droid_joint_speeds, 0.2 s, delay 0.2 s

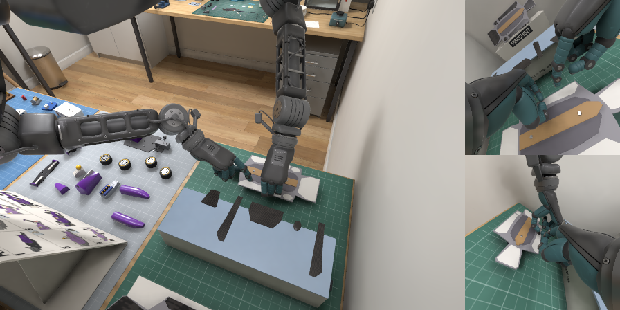R joints -31 16 -42 113 -55 -54 70, 280 -71 901, 21 -1 -98, 97 -10 21, 0, tips 33 78 94, 29 110 121, 5 40 64, -10 38 59. L joints 53 21 -101 81 75 -28 -29, 397 -57 884, 1 -2 -100, -5 100 -2, 0, tips 18 -37 106, 19 -57 108, 6 -44 73, -10 -40 66. Torso joints 731. Base. Camera 468 -461 1470, -27 62 -74, 92 38 -2

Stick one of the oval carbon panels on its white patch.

[0.00, 0.00, 0.00, 0.00, 0.00, 0.00, 0.00, 1.00, 0.000, 0.000, 0.000, 0.000, 0.000, 0.000, 0.000, 0.000, 0.000, 0.000, 0.000, 0.000, -0.02, -0.03, 0.00, -0.07, 0.05, 0.02, -0.08, 1.00, 0.000, 0.000, 0.000, 0.000, 0.000, 0.000, 0.000, 0.000, 0.000, 0.000, 0.000, 0.000, 0.000, 0.000, 0.000, 0.00]
